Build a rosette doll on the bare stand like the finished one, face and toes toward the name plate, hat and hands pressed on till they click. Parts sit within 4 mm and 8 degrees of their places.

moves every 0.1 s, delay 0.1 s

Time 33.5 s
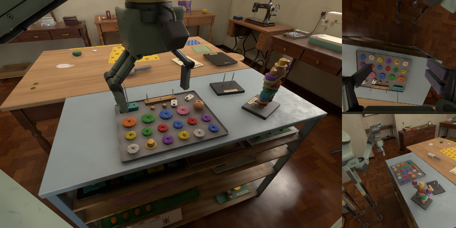C540 R487545315500600500412500452120e420528274

hold
R500497500
R500490500e500491500
R500484500e499483500
R500482500e499480500
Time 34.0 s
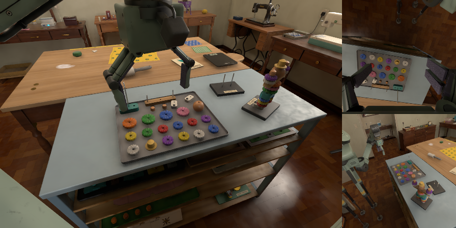C540 R487544315500600500412500452120e420528274

R500487500e499485500
R500493500
hold
hold
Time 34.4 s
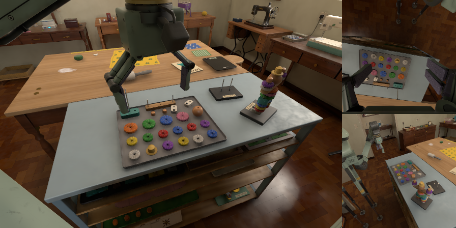C540 R487545315500600500412500452120e420528274

hold
hold
B500499500
B500496500
B500493500
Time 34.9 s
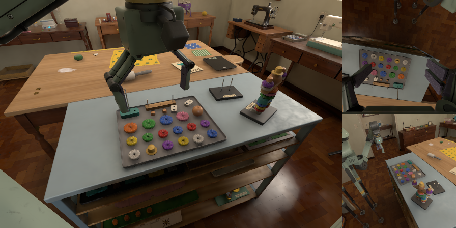C540 R487545315500600500412500452120e420528274

B500489500
B501484500
B501480500
B501477500
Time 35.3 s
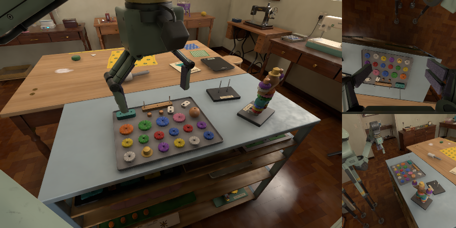C540 R487545315500600500412500452120e420528274

B500474500
B501471500
B501468500
B501465500
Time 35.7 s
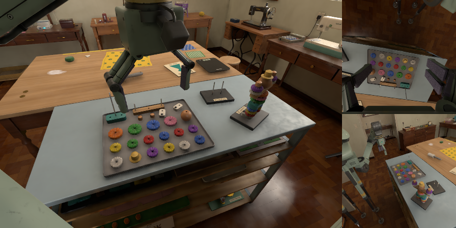C540 R487545315500600500412500452120e420528274

B501463500
B501460500
B501459501
B501457501
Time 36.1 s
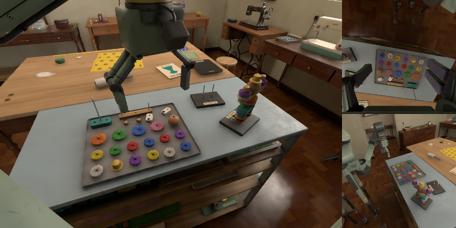C540 R487545315500600500412500452120e418528273

B501456500
B501456500
B502456500
B502456500
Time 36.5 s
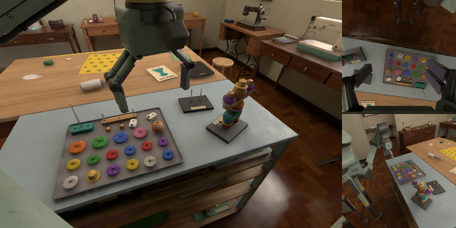C540 R487545315500600500412500452120e420528274

B501455500
B501456500
B501458500
B501460500
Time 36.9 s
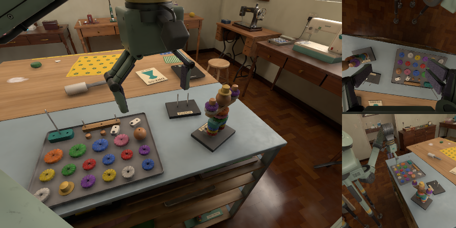C540 R487545315500600500412500452120e420528274

B501461500
B501462500
B501466500
B501469500
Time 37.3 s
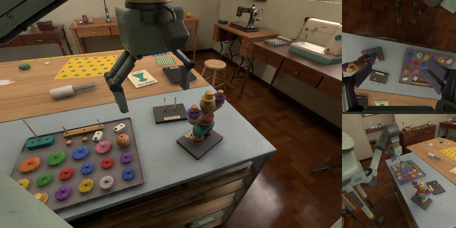C540 R487545315500600500412500452120e420528273

B501472501
B501474501
B501478500
B500482500
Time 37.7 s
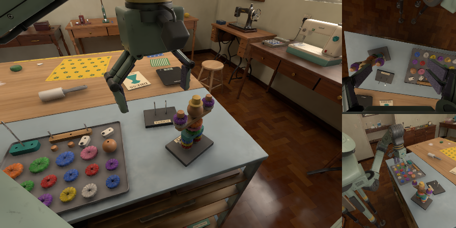C540 R487545315500600500412500452120e420528273

B500486500
B500489500
B500493500
hold
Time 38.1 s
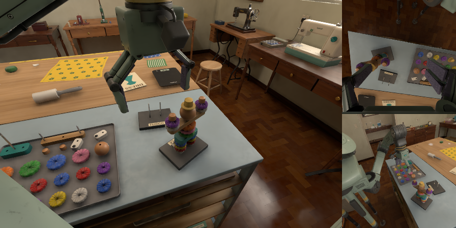C540 R487545315500600500412500452120e420528273

hold
hold
hold
hold
R489507505500496500460
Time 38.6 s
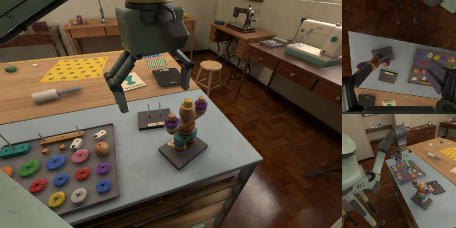C540 R487545315500600500412500452120e420528274

R476515510500490500460
R466522514500480500460
R462525515500471500460
R462525515500466500460e488504471
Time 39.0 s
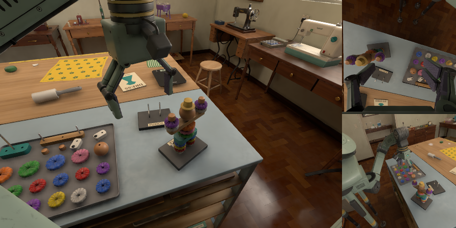C540 R477552319500600500424500435101e414533267

R463523515500465500460
R466521514501466501460
R467521514501465501460
R468520513500466500468e494506488
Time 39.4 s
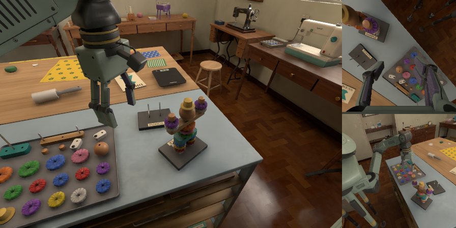C540 R461562326500600500467500406064e411533257

R468520513500465500500e492511493
R469520513501465501500e495507492
R470520512501466501500e497502491
R470520512500465500500e494510497
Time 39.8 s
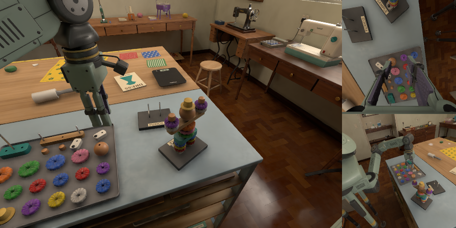C540 R447571331500600500519500402037e409536253

R470519513500466500500e494511500
R469521513500466501500e497506498
R469520512501466501500e498503497
R469521513501466500500e493514502
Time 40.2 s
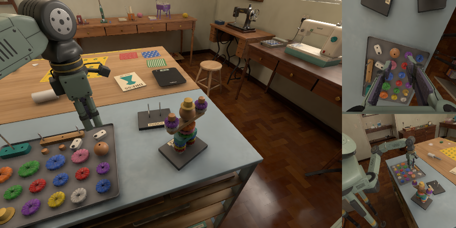C540 R434580337500600499565499424037e407540253

R467522514500465500500e493515505
R465525514500465501500
R465525514501466501500
R465526514501469501500
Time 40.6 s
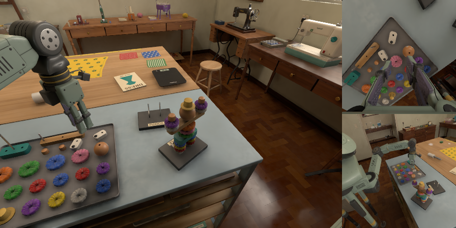C540 R418591343500600500596500472037e405545255

R469525513500474500500
R478520510500484500500
R485516506501493501500
R493509503
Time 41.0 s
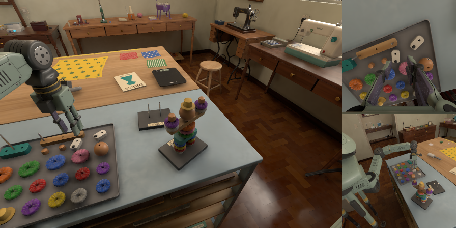C540 R407600348500600500600500499037e404548258

hold
hold
hold
R500500500
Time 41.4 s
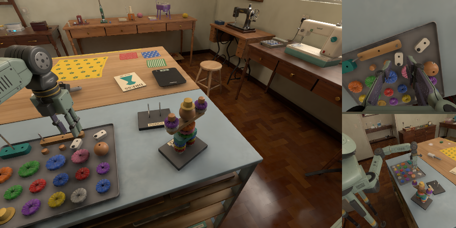C540 R407601348500600500600500499037e404548258

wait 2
R499512500
R499524500
R499529500
R499526500
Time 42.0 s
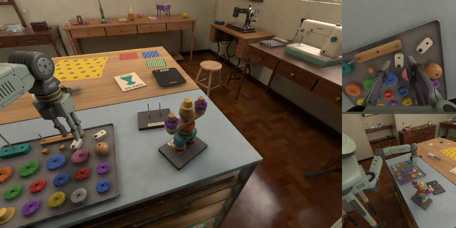C540 R407610348500600500600500498037e402552258

R500520500
R500516499
R500508500
hold
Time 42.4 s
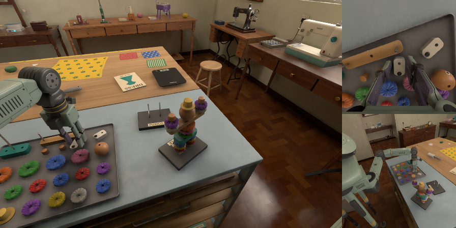C540 R406616348500600500600500498037e401555257

hold
hold
R500500500500500500484
hold
hold
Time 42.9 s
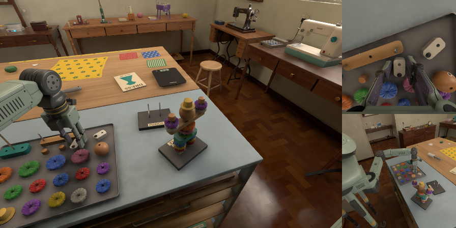C540 R407616348500600500600500498032e401555257

hold
hold
hold
R501491500
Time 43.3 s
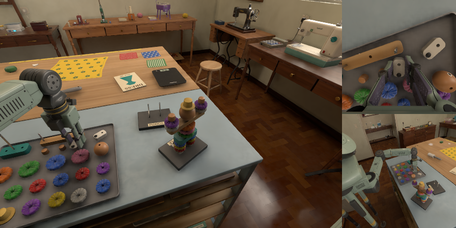C540 R407616348500600500600500498027e401555257

R503477501500500500490
R513464506500499500500
R529459512499497500500
R544460518499496500500e513482525
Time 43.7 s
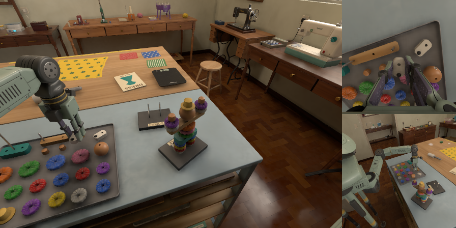C540 R413603351500600500600500500027e404548261

R552465521500495500500e511493531
R555474523500495500500e513495534
R558481525500495499500
R558488524500495499500
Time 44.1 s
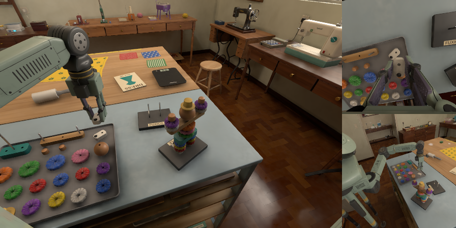C540 R436591360500600500600500508027e410544275

R561492525500494500500e522496540
R561498525500494500500e522506543
R561502526501495500500e525506542
R558504525501496500500
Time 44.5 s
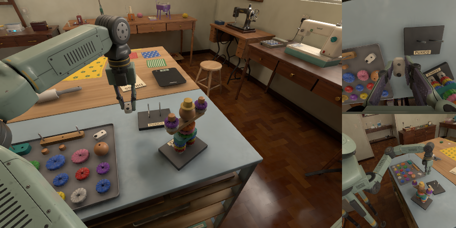C540 R463589371499600500599501516027e421544293

R551505521500497500500
R542505517500497499500
R530505513
R517503507
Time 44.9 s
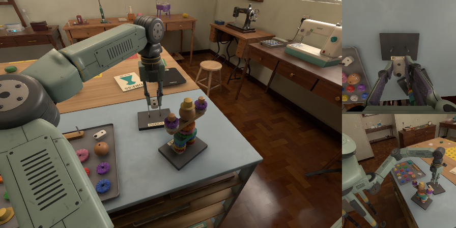C540 R482591379500600499598500520027e432545305

hold
R501500501
hold
hold
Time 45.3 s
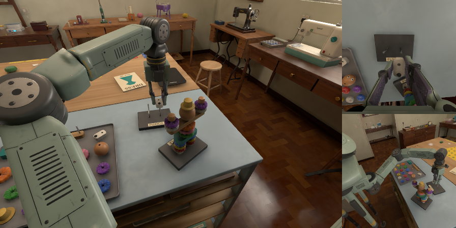C540 R483592380500600500598500520027e433545306

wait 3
R500501508
R501503516
R502505514501500501500
R501506507
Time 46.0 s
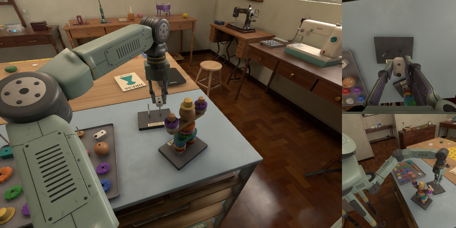C540 R483593384500600499598500520027e436546309

R500506501
R500508500
R500513500
R500519500
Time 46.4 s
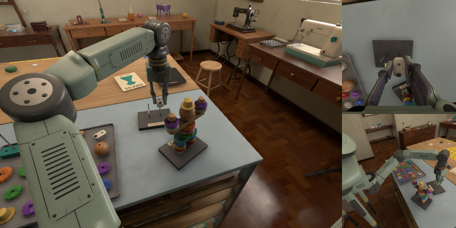C540 R483596385499600501598501520027e435547309

R500524500
R500525500
R500525500
R500524500
